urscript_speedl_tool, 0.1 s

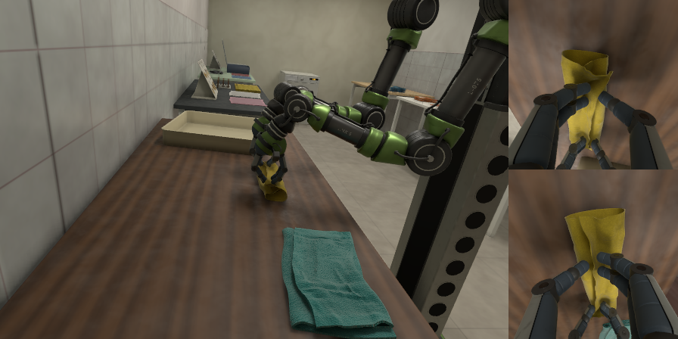R 75 370 1003, 10 99 -13, 99 -9 7, 11, tips 0 -15 145, 12 14 146, -12 13 146. L 84 375 873, 9 99 14, -99 9 -5, 11, tips 0 16 145, 12 -12 146, -12 -13 146. Base. Camera 1249, 4 37 93, 99 -10 0

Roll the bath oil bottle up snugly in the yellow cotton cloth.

speedl(in_tool([-0.008, -0.051, -0.006, 0.46, -0.08, -0.02]), a=5) # right
rq_move(194) # right
set_thumb([0.000, 0.022, 0.003]) # right
set_index([0.000, -0.010, 0.003]) # right
set_middle([0.000, -0.014, 0.002]) # right
speedl(in_tool([-0.005, 0.052, -0.004, -0.43, 0.07, 0.06]), a=5) # left
rq_move(194) # left
set_thumb([0.000, -0.015, -0.005]) # left
set_index([0.000, 0.019, -0.008]) # left
set_middle([0.000, 0.016, -0.008]) # left
set_base([0.000, 0.000, 0.00])
